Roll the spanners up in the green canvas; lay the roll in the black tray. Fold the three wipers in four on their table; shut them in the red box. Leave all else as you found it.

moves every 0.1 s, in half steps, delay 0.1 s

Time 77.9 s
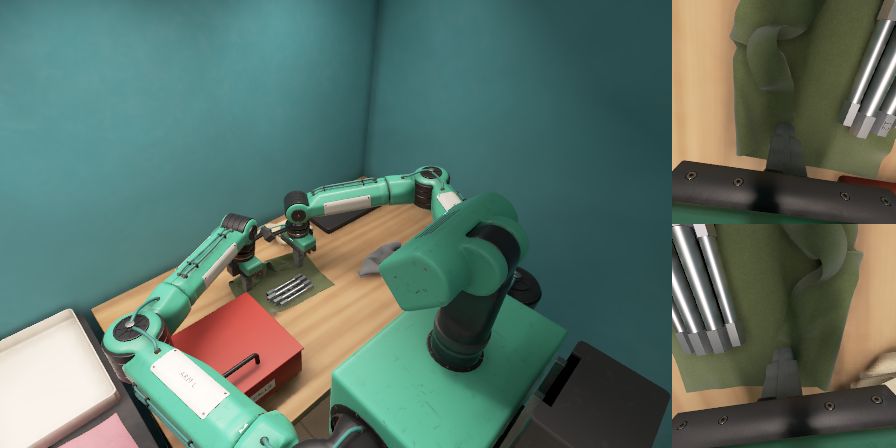C537 R484708471500600500432500573000e575640481 L450708446500600500569500427000e422649357

R537500493 L539502493e505496507
R546500492 L549502491
R551500487 L551502487
R548500484 L549502482
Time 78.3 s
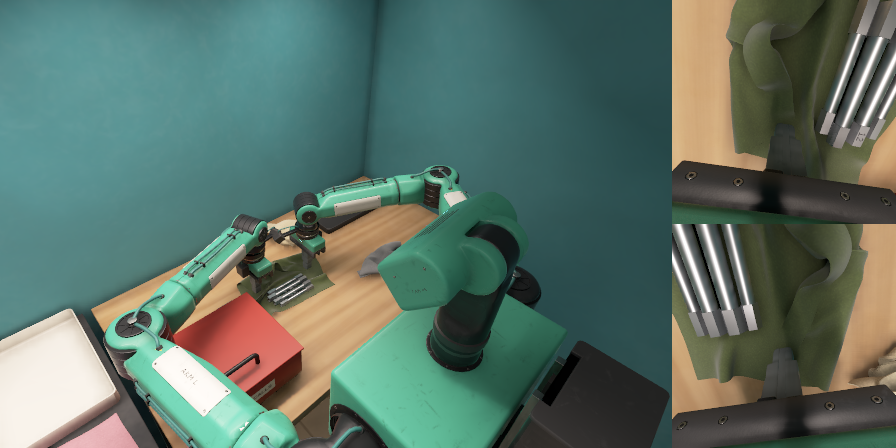C537 R492708470499600500432499573000e584640482 L458708445500600500569500427000e423648358

R545500477 L545502476
R540500473 L541502471
R537500469 L537502469
R538500468 L538502468
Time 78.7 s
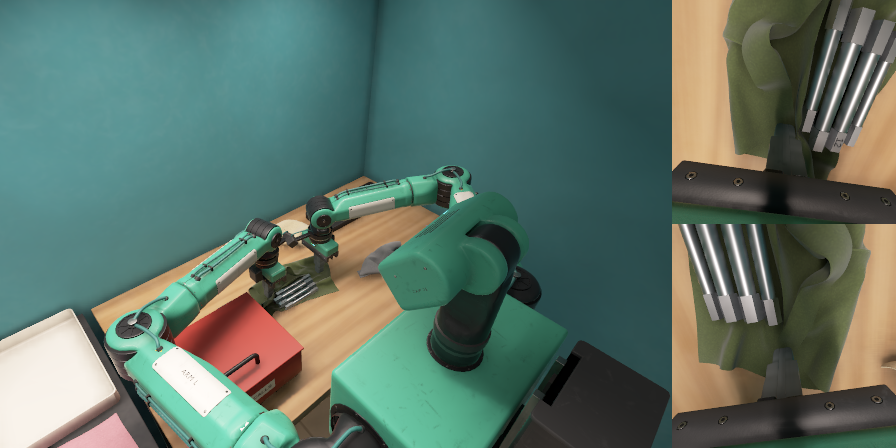C537 R501708465499600500432499573000e591640483 L467708440500600500569501427000e422649357

R539502466e522496500 L539502466
R539502466 L540502464
R539500466 L540502464
R538502463 L538502463e497500496
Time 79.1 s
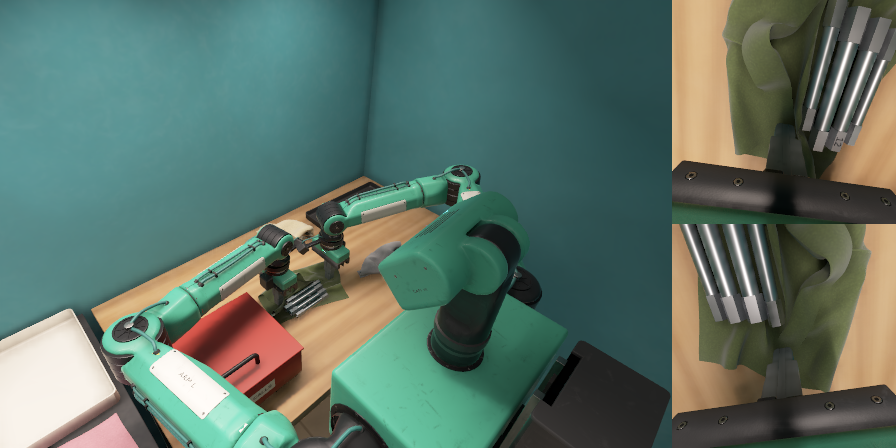C537 R509708458499600500432499573000e597639483 L475708433500600500569501427000e421650356

R535502466 L535502466
R531500468 L531502468
R523502476 L523502476
R516498481 L516498481
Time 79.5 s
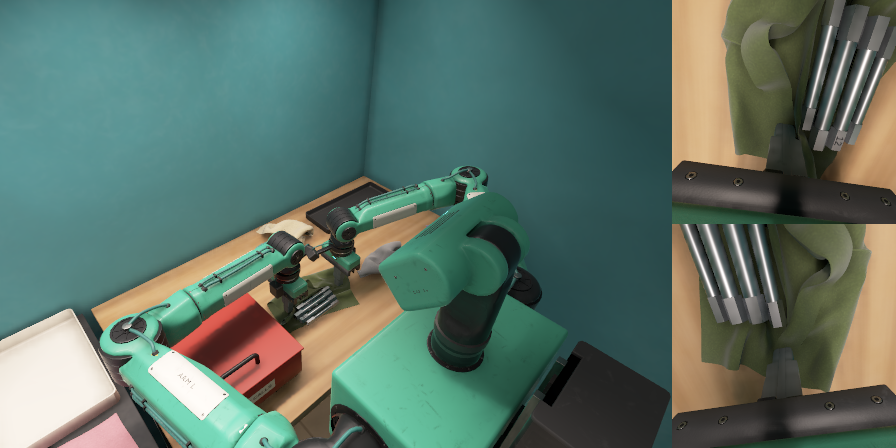C537 R515708452499600500432499573000e601640482 L481708427500600500569500427000e421649355

R511480487 L509482487
R505458494 L505458489
R500438496 L503436490
R500430496e495468497 L503428490
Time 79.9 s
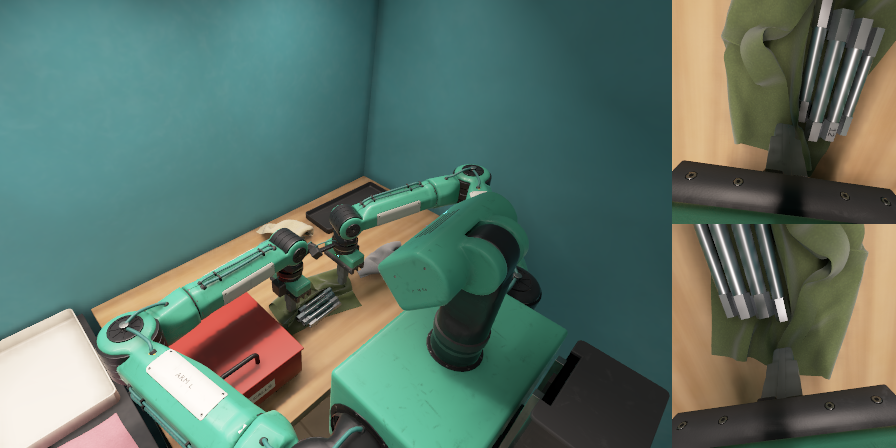C537 R516700451499600500432500573000e603637482 L482701425500600500569500427000e420646355

R499440497e495470497 L501438494
R501458498e499478497 L501458494
R501478498e496494498 L502480496
Re496500500 L501492498
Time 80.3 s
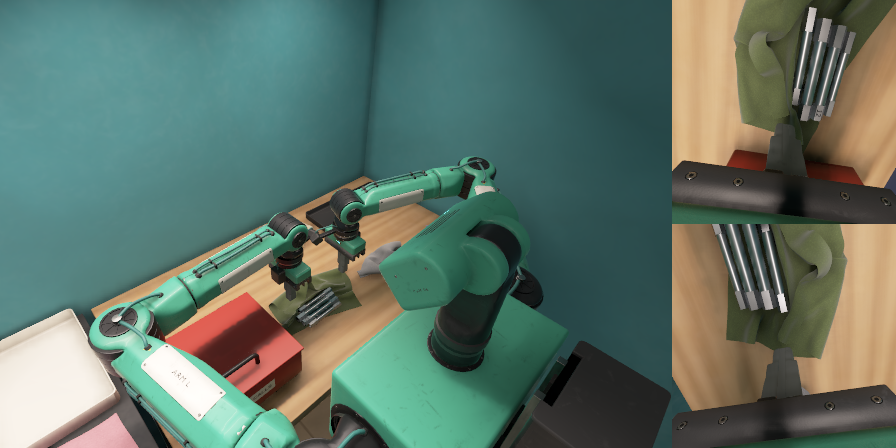C537 R516691451500600500432500573000e603632482 L482691424500600500569500427000e420641354

R499498497
hold
hold
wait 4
R495496506499492497510 L501498494500494500507
